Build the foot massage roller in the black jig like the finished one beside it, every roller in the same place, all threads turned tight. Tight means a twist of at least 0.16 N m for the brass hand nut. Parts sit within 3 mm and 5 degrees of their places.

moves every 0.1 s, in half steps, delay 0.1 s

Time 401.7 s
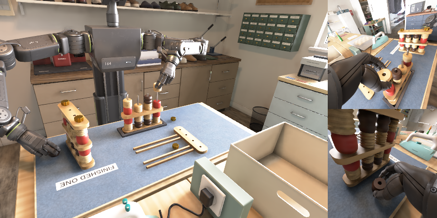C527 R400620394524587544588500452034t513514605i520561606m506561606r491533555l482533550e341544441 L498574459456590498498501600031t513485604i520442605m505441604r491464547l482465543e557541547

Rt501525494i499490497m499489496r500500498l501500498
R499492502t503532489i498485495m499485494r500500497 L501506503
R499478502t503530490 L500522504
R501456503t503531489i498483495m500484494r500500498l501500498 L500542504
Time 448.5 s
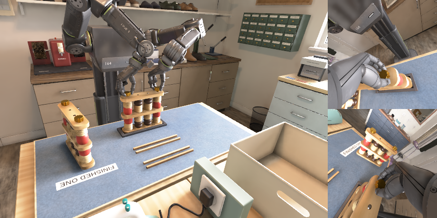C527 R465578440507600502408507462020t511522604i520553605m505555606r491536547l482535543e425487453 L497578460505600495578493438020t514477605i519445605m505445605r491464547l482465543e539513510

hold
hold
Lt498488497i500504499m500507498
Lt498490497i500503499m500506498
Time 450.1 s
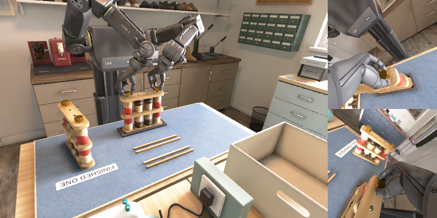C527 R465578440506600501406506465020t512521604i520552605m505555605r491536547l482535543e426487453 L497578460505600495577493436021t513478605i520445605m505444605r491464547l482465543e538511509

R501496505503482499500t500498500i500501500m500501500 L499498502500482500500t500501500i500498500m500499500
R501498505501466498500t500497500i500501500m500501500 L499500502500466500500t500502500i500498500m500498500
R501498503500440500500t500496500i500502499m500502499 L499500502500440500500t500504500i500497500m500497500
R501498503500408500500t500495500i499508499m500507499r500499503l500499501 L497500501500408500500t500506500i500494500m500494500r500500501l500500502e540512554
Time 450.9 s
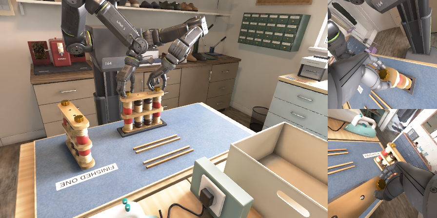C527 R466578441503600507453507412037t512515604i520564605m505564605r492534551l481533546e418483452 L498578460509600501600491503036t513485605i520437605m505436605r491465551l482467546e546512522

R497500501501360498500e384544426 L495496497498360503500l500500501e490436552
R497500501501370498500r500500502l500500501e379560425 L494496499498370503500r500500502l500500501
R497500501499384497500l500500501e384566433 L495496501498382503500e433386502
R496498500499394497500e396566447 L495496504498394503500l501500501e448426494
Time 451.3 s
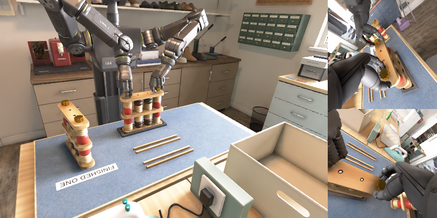C527 R466578441496600507540508409036t512515604i520564605m505563605r491534555l482533549e395492438 L498578459506600506559492580036t512485605i520436605m505436605r491466555l482467549e542496531

R497498501499392497500e403566460 L495498504499392502500e490492489
R499500502501380498500e405574464 L500498500497380501500e519544476
R502500501501370498500 L505496496496366500500
R503500499501368498500e441574474 L505494496496362500500
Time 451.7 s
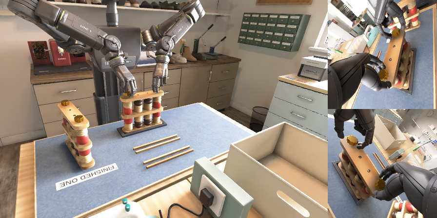C527 R465578441493600504583508445036t512515604i520564605m505563605r491534556l482532550e383500433 L497578460501600509508491599036t512485605i520436605m505436605r491466555l482467550e541495530

R501498498500366496500e460600466 L501494498497362498500e443482417
R498498499502364497500 L497498501499362497500e414462411
R496500500504360498500 L497498501499358497500e380438412
R496500502504356498500 L499498502499354497500e378448420
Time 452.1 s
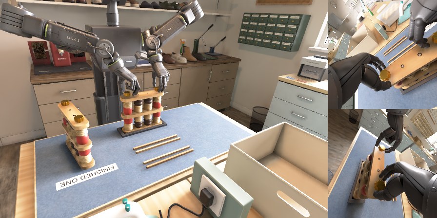C527 R466578440491600497595509529036t512515604i520564605m505563605r491534556l482532550e376517427 L497578459494600506428492568036t512485605i520436605m505436605r491466555l482467550e529492515

R499498506504354498500 L501498505499354497500e381460431
R500496507504352498500e590530486 L501498505501354498500e387474439
R503496507504358498500e602490498 L501498505501360498500e407488449
R503496507503374499500e600462509 L498498503500374500500e422494458
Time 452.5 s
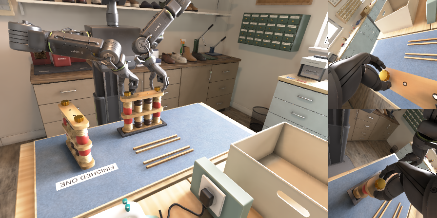C527 R465578440495600493551508585036t512515604i520564605m505563605r491534556l482532550e384524424 L497578459493600500400493502036t512485605i520436605m505436605r491466555l482467550e515487506

R501498505501398498500e591438520 L495498504500398500500
R501498503500428500500e572432524 L498498503500428500500e468506479
R499498502498454499500e551442524 L498498503500454500500
L498498503500476500500
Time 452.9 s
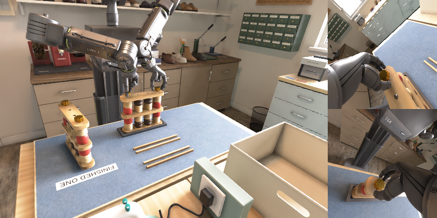C527 R465578441501600494490506599036t512515604i520564605m505563605r491534556l482532550e399516426 L497578459494600496419493442036t512485605i520436605m505436605r491466555l482467550e505486501

hold
hold
hold
hold
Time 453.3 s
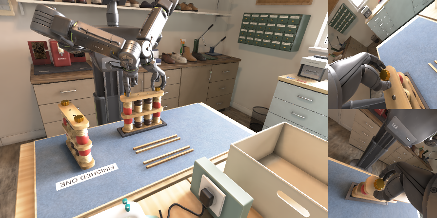C527 R465578441502600494480507598036t512515604i520564605m505563605r491534556l482532550e402511428 L497578459495600496425493434036t512485605i520436605m505436605r491466555l482467550e504486500

R498498503499506502500t500501500i500499500m500499500 L501498503500508500500t500498500i500501500m500502500
R498498503499512502500t500505500i500496500m500495500 L498498503500514500500t500494500i500505500m500505500
R498498503500514500500 L498498503500514500500m500505500
R499500502500512500500t500504500i500496500m500495500 L498500503498512499500t500495500i500505500m500505500
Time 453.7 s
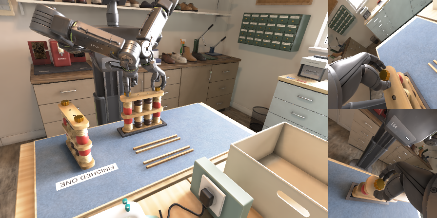C527 R465578441501600493483507598033t512516604i520562605m505562605r491534556l482532550e402511428 L497578459495600496423493436032t512483605i520438605m505438605r491466555l482467550e504486500

R501500503500512500500t500504500i500496500m500495500 L501500503498512499500t500495500i500505500m500505500
R501500503500518500500i500496500m500495500 L501500503500518500500t500495500i500505500m500505500
R501498503500542500500t500504500i500496500m500495500e477492500 L501498503500542500500t500499500i500501500m500501500
R501500503500572500500t500499500i500496500m501500500e450504493 L499498502500572500500t501493498i499502499m500503498r500500499
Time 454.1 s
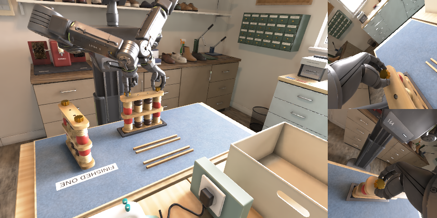C527 R465578441500600493493507600023t512520604i520557605m505555605r491534556l482532550e399511428 L497578460495600496417493445022t513478605i520443606m505444606r491466555l482467550e504485501

R499500502500602500500i499496500e421522488 L500498500500602500500t501487496i499505498m500505497r500500497l500500498
R499498502500624500500t501506499i499499500m500497499r500500499e405520492 L499500502500624500500t501484495i499507498m500506497e551488540
R499498502498638499500t502513497i499498499m499493498r500500498l500501498 L499498502500638500500l501500498e591508547
R502498501498642499500t502516496i499495498m499491497r500500497l501500498e421466518 L499498502499642502500i499508498m500507498r500500498l501500498
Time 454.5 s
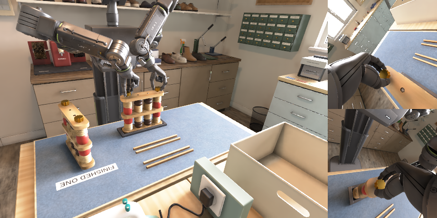C527 R465578441496600493541508591022t512520604i520554605m506556606r491534556l482532550e389513427 L497578459493600500401493490020t513477604i520443605m505444605r492466553l482467548e506483505

R503498502499640497500i499493498m500489496l501500498e442452526 L499498502499640502500r500500498e619536562
R503496502500634496500t501513497r500500498l501500498 L497498501500634500500t500486496r500500498l500500498e629558568
R501496503500624496500r500500498e519386558 L496498500498622499500e628574570
R499496502502610497500t499514497i499495499m499491497r500500498l500500498e538392560 L498498499497610501500r500500498l500500498e608572569
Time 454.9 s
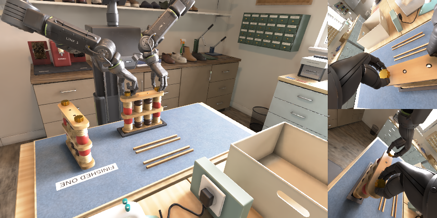C527 R465578440492600497597508524020t513522604i520554605m506555605r492533552l483533547e380499433 L497578460495600506431492572020t512476604i520443605m505444605r492466551l482467546e531490518

R498496503503602499500e528444531 L499498502497602501500e591574566
R498498503503610499500t500515496r500500498l500500498e513514489 L497498501500610500500
R498498499498626499500e520548467 L497500501500624500500r500499498l500499499e567570563
R498496496497636498500t503514496m500490496r500501498l500501498 L497498501500632500500
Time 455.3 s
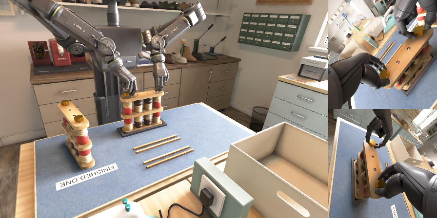C527 R465578441491600503595509471020t511522604i520553605m505555606r492533550l482533545e383493437 L497578460499600507479492598020t512477605i520444605m505445605r492466549l482467544e542499526

R498496496497638498500 L497498501499634502500e549584534
R498496499497638498500e606478517 L497498501497636501500e540598510
R497498501497640501500e621456543 L499498502497638501500
R496498502497642501500r500501499l500501500e631440569 L499498502498644503500
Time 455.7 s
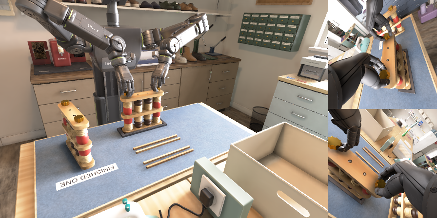C527 R465578440497600508538508408020t512522604i520554605m505555606r492534548l482534543e398493437 L497578460506600507561491579020t512477605i520444605m505445605r492465547l482466543e551515533

R496496502497644501500e622456569 L496498502498646503500
R495496504499646502500e611468567 L495498504501648503500
R495496504499646502500e599480564 L495498504501648503500e464520408
R497496505499636502500e583490557 L495498504502638501500e454484409
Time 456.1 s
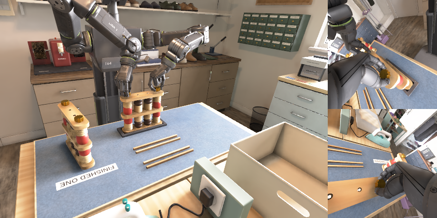C527 R465578440503600507467507406020t513522604i520554605m505555606r492535548l482535543e413487445 L497578459508600501598492519020t513476604i520443605m505444605r492465547l482466543e551523526

R499496506500618500500t500513496r500501499e563502538 L495498504500620500500e443452419
R499496506500592500500 L498498503500592500500e442432437
R499496506500564500500 L498498503500564500500e446430454
R500496504500538500500 L499498502498538499500e460450469
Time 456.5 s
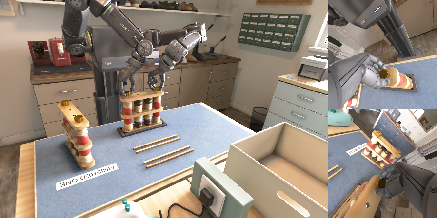C527 R465578440506600503411507455020t512523604i520554605m506556606r492536547l482535543e425487453 L497578460505600496583494445020t513476604i520444605m505445605r492465547l482466543e541515511

L499498502498520499500
hold
hold
hold
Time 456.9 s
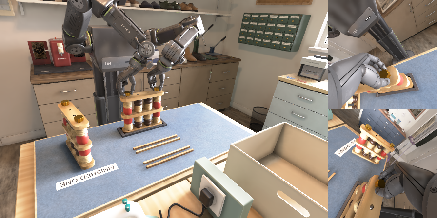C527 R465578440506600502406506467020t512523604i520554605m506556606r492536547l482535543e426487453 L497578459505600495576493435020t513476604i520443605m505445605r492465547l482466543e538512509

hold
hold
hold
L496498502
hold
hold
R498498503500500500500
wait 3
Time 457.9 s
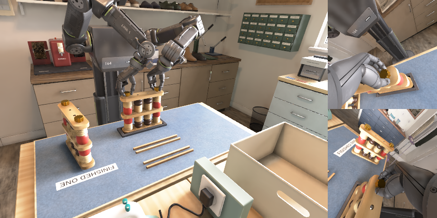C527 R465578440505600502406506467020t512523604i520555605m506556606r492536547l482535543e426487453 L497578460505600495576493435020t513477604i520444605m505445605r492465547l482466543e538512509

R500498504501490498500t500509497i499495498m499491496 L496498502500492500500t499488497i499506499m500505499r500499500l500499500
R500496504501484498500t500504500i500498500m500496499 L496498502500486500500t500495499i500502500m500502500
R500496504501480498500t500499500i500501500m500501500 L496498502500482500500t500501500i500499500m500499500r500501500l500501500
R501496503501476498500t500499500i500501500 L496498502500478500500t500501500i500499500r500501500l500501500
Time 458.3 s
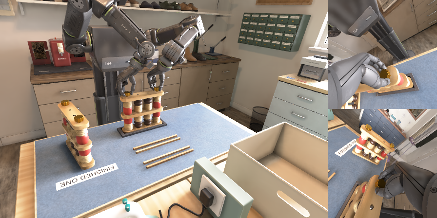C527 R465578440506600502407506463021t513522604i520555606m505557606r492536547l482535543e426487453 L497578460505600496579493439021t513477605i520443605m506444606r492465548l482465543e539512510

R501498503501454498500t499498500i500501500m500501500 L499500502500456500500t500501500i500498500m500498500e511492521
R499498502501426498500t500498500i500501500m500502500 L499500502501428498500t500501500i500497500m500497500e526498539
R499498502501394498500t500495500i500505500m500506500r500500501l500500501 L499498502501396498500t500505500i500495500m500494500r500500501l500500501e544512563
R499498502500374500500t500495500i500507500m500506499r500500503e445484483 L498498503498374499500t500506499i500495500m500494500r500500503l500500502e552520580
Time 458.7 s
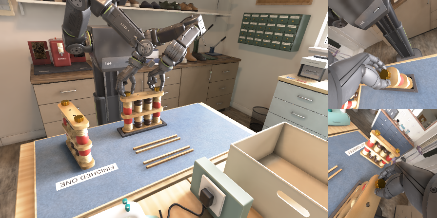C527 R465578440506600504418507443025t512520604i520557606m505559606r492536547l482535543e424485454 L497578459506600497590493458026t513480605i520441605m506442605r492466548l482466543e541511513

R498498503500362500500i500505500m500504499r500499503l501498504e419506449 L497498501497362501500i500497500r500501503
R499498502500358500500m500501499r500498505l500499503 L497498501497358501500t500502500r500500505l501501504e524472577
R499500502501358498500r500499503e391528432 L497496498499358502500
R497500501501362498500r499500503l500500501e381550426 L494496499498362503500l500500503e461396535
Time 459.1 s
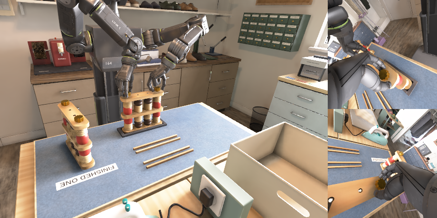C527 R466578441501600507480507402035t512516604i520564606m505564605r492535551l482533546e412484448 L497579460509600503594491532037t513486604i520437605m506437605r492466551l482467546e547510526

R496498502498380499500r500500503l501499503e385564427 L494494499498380503500t500499500r500500502l500500501
R497498501499400497500r500500502l500500501 L495494501498402503500l500500502e408376489
R497500501499416497500l500500501e418556458 L496496502499418502500e427416486
R499500502501420498500r500500501l500500501e424552468 L499498506499420502500e475476492
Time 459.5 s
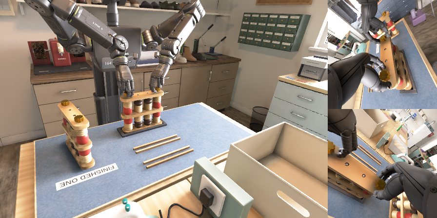C527 R465578441496600506551508414035t512515604i520564606m505564605r492534555l482533549e394492437 L497578459504600507550492586036t513485605i520437605m506437605r492466555l482467549e538491530

R501500503500404500500e419562468 L501500503499402502500e527538490
R501500503500384500500 L503498499497380501500e550578474
R502500501499372497500e435558480 L505496496496368500500e530570450
R500498500500370496500e446584473 L502494497494366499500
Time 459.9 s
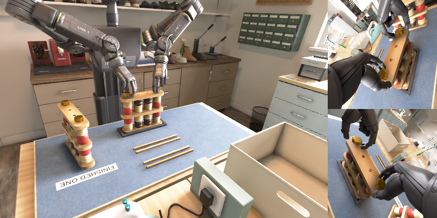C527 R465578441492600503592509462036t512515604i520564606m505564605r492534556l482533550e379503431 L496579460499600509489491599036t513485605i520437605m506437605r492466555l482467550e539495526

R498498499500368496500e469606465 L498496499497366498500e444492418
R496498500501364498500 L497498501499362497500e403454414
R496498502503358499500 L498498503501358498500e376438419
R499498506504354498500 L500498504501356498500e378450427
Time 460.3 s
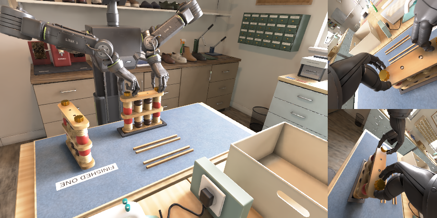C527 R465578440492600496593509536036t512515604i520564606m505564605r492534556l482533550e376519426 L496578459494600505422492562036t513485605i520437605m506437605r492466555l482467550e527491513

R500496507504352498500e579546482 L501498505499354497500e386466437
R503496507504354498500e595520489 L501498505499354497500e394480443
R503498507502366497500e599486501 L500498504500364500500e404484454
R501498505501382498500e598452512 L498496503500382500500e430496465
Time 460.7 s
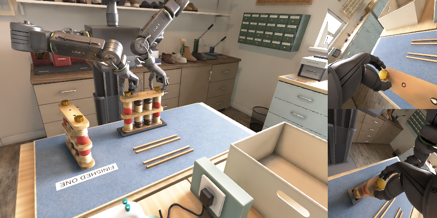C527 R465578440497600493534507594036t512515604i520564606m505564605r492534556l482533550e390523424 L497578460493600499402493483036t513485605i520437605m506437605r492466555l482467550e509486503

R500498504500410500500e584430523 L496496502500410500500
R499496502500436500500e566430526 L498498503500438500500e495518481
R499496502500464500500 L500500504500464500500
hold
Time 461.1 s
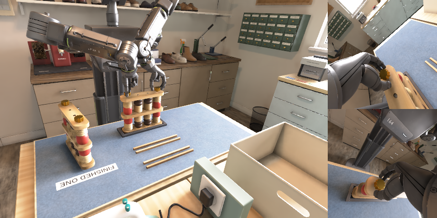C527 R465578441501600494484506599036t512515604i520564606m505564605r492534556l482533550e401513427 L497578460495600496422493437036t513485605i520437605m506437605r492466555l482467550e505487500

R499500502497494501500
R499500502 L497498501
Re507494504
hold
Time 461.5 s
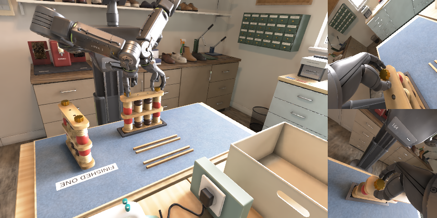C527 R465578441501600493480507598036t512515604i520564606m505564605r492534556l482533550e402512428 L497578459495600496425493434036t513485605i520437605m506437605r492466555l482467550e505487500

R501498503500500500500
hold
hold
hold
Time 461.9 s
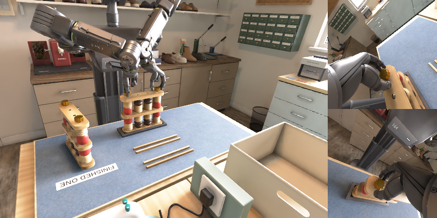C527 R465578441501600493479507598036t512515604i520564606m505564605r492534556l482533550e402511428 L497578459495600496425493434036t513485605i520437605m506437605r492466555l482467550e505487500

hold
L501500503
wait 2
R500498504500508500500t500501500i500498500m500499500 L502500504500506500500t500499500i499501500m500501500
R500500504500514500500t500505500i500494500m500495500 L501498505500514500500t500495500i499505500m500505500
R500500504500514500500 L501498505500514500500i500505500m500505500
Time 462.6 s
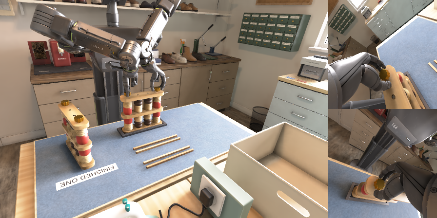C527 R465578441501600493482507598034t512516604i520562606m505563605r492534556l482533550e402511428 L497578459495600496424494435035t513484605i520437605m506437605r492466555l482467550e505488500

R498500503500512500500t500504500i500494500m500495500 L500498504499512502500t500495500i500505500m500505500
R498498503500512500500t500499500i500494500m500495500 L501498503499512502500t500496500i500505500m500505500
R500498504500518500500i500494500m500495500 L499498502500518500500t500496500i500505500m500505500
R501498503500542500500i500498499m500495500 L499500502498542499500t500498500i500500499m500501500
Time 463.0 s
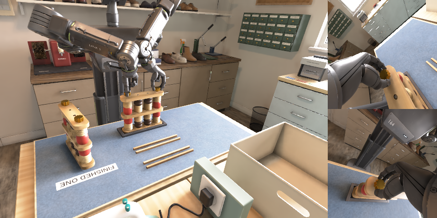C527 R465578441501600494491507599025t512518604i521555606m505556605r492534556l482533550e400511428 L497578460494600496418493443023t513479605i520443606m506443606r492466555l482467550e506487501

R499500502500570500500m500495500 L499500502498570499500t500494498i500502499m500503498
R500500500498602499500m500495500e423520489 L500500500500602500500t501489497i499505499m500505498r500500498l500500498
R500498500498624499500t501504500i499497500m500499500e405520492 L499498502500624500500t500485495i499507498m499507497l501500498e540484538
R502498501500638500500t501510498i499495499m500496498r500500498l501500499 L499498502500638500500t500486496r500500497e582506547
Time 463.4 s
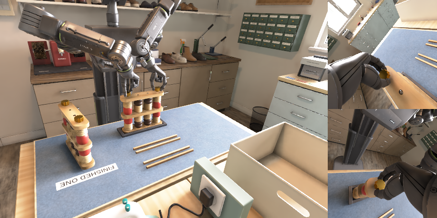C527 R465578441496600493540508591023t512518604i520554605m506554606r492534556l482533550e389513427 L497578460493600499401493490020t514477604i520445605m505444605r492466554l482467549e508484505

R502498501501644498500t502515496i499493498m499493496l501500498e422470516 L499498502500642500500t499486496i499507498m500507497l501499498
R502498501501642498500i499492498m499490496r500500497e442452526 L499498502500640500500r500500498e608528565
R502496501500636496500t501512497l500500498 L498498503498636499500m500507498r500500498l500500498e618550571
R501496503500622496500r500500498l500500498e518384560 L498498503497622501500t498486496r500500498l500500498e620566572
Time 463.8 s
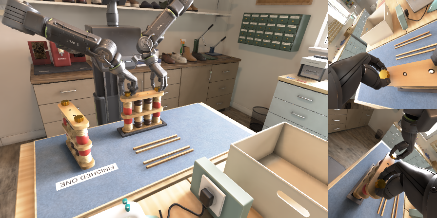C527 R465578441492600497591509541019t513521604i520553605m505555606r492534553l483533548e380508429 L497578460494600505419492558020t514477604i520445605m505445605r492466551l483466547e520485512

R499496502499606497500r500500498e544380566 L499498502497608501500e608572569
R498496503501596498500m500492497r500500498l500501498e537426543 L501498503497596501500r500500498l500500498e587568564
R498498503502602501500e516496500 L499498502500602500500e578568565
R497498501500620500500t501511498i498494498r500500498l500501498e510552464 L499500502500618500500
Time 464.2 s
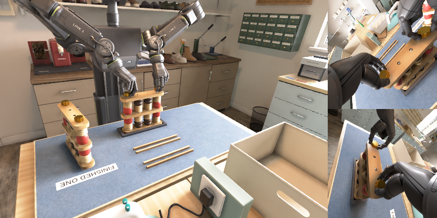C527 R465578441492600503596508473019t511521604i520552605m505555606r492534551l482534545e384491438 L497578460499600507476493597020t513477604i520445605m505445605r492466549l482467544e541499526

R498496499498632499500t502512497r500500498e534552462 L500500500500628500500r499499499l500499499e549552555
R497496498498634496500m500490496r500500498l500501498 L500498500497630501500e546570539
R497496501497634498500i499493497r500501498e594488507 L500498500498630503500e547598519
R496498502497636501500i499492497e615462534 L502498501498634503500
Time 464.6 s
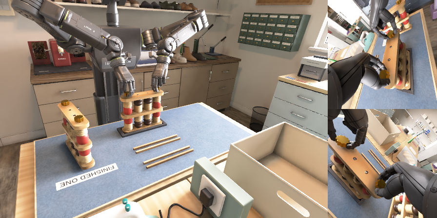C527 R465578441496600507560508420020t512522604i520553605m506555606r492534548l482535543e388497434 L497578460505600508540491591020t513477604i520445605m505445605r491465548l482466543e547505533

R495498504499640502500e630438567 L502498501500640504500t498486496r500499499l500499499
R495496504499644502500e624448570 L499498502500644504500
R494496506499646502500m499490496r499501499e616462572 L498498503500646504500
R496496507499646502500e604476567 L498498503501646503500e471534413
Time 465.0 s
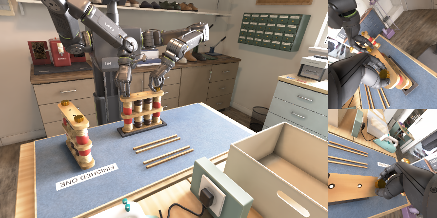C527 R465579440503600507473508404019t512522604i520553605m506555606r492535547l482535543e412488445 L497578460509600501597491524020t514477604i520444605m505444605r492465547l482465543e551522527

R498496508501640503500e587490557 L496498502502640504500e457498409
R498496508502624501500e567500540 L496498502502624504500e446470414
R499496509502602501500e546510521 L496498502502602501500e441442427
R499496509502574501500 L497498501502572501500e446436446
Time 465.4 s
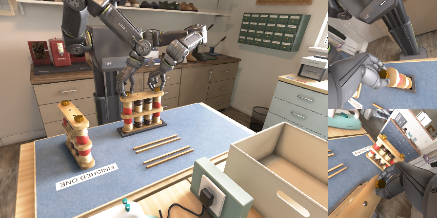C527 R465579440506600503416507447019t512522604i520553605m506555606r491536547l482535543e424486452 L497579460506600496588493453020t513477604i520445605m505444605r492465547l482465542e544519514

R499496509502548501500 L497498501501546498500e454444461
R499496509503526499500 L499498502500524500500
hold
hold
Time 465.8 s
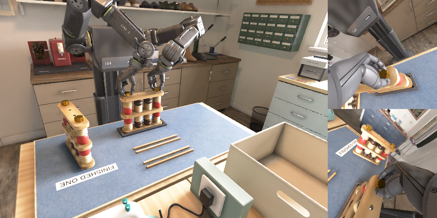C527 R465579440506600502406507465019t513522604i520553605m506555606r491536547l482535543e426487453 L497579460505600495576493436020t513477604i520445605m505444605r492465547l482465542e539513510

Lt497487496r500499500
hold
R498498503500500500500
hold
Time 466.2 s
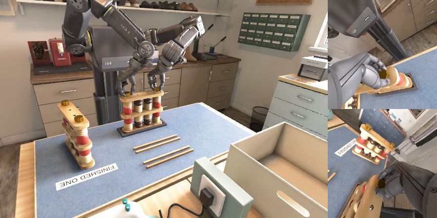C527 R465579440507600502406507466019t513522604i520553605m506555606r491536547l482535543e425487452 L497579460505600495576493435020t512477604i520445605m505444605r492464547l482465542e539512510

hold
hold
R497498501500500500500
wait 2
Rt500512497m499492497
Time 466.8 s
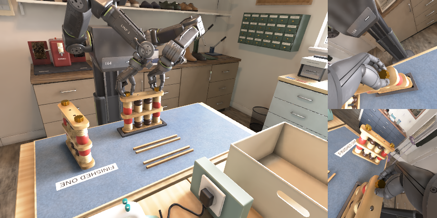C527 R465579440506600501406506466019t512521604i520552605m505554605r491536547l482535543e426487452 L497579460505600495576493436020t512477604i520445605m505444605r492464547l482465542e539512510

hold
R500498504501496498500t500507499i499496499m500496499 L497498501501496498500t500493498i499504499m500505498
R500496507503490499500t500501500i500499500m501499500 L496498500501490498500t500499500i500501500m500501500
R501496510503484499500t500499500i500501500m501501500 L495498501500486500500t500501500i500499500m500499500
R502496508503484499500t500498500i500501500 L497498501500484500500t500501500i500498500m500498500
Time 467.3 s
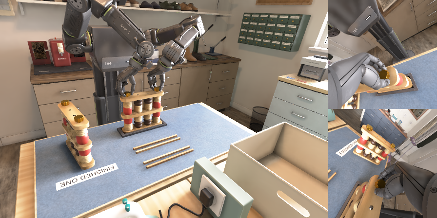C527 R465578440507600502407507463021t513521604i521554605m506556606r491536547l482535543e425487452 L497578460506600496578493438022t512478604i520444605m505443606r492464547l482465542e539512510

R501498505500470500500t500497500i500501499m500501499 L497498501500470500500t499501500i500498500m500498500e506494513
R500498504500446500500t500497500i499501499m500501499 L499498502500444500500t499502500i500498500m500497500
R499498502500414500500t500494500i499507499m499507499r500499502l500499501 L498498503500414500500t500506500i500494500m500494500r500500501l500501501e535504551
R499498502500386500500t500497500i499508500m499508499r500498505l500498505 L498498503500386500500i500493500m500495500r500502505l500502504e548514571
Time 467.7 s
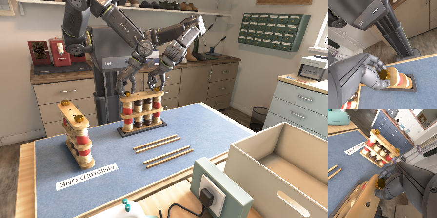C527 R465578441506600504418507444028t513518604i520558605m506559605r491536547l482535543e424486453 L497578460507600497590493457027t511480604i520441605m505440606r492464547l482465542e540511512

R499498502500368500500m499505500l500499504e438488475 L497498501500368500500i500496500r500501504l500501503e549514581
R499498502500360500500i500502500m500501500r500499505e414510446 L497498501500360500500r500502504l501501505
R499498502501358498500i500499500m500499500l501500501 L497498498497358501500r500502503e513460571
R497500501501360498500r500501503l501500501e387538428 L495496497497360501500t501500500r500501503l501501503
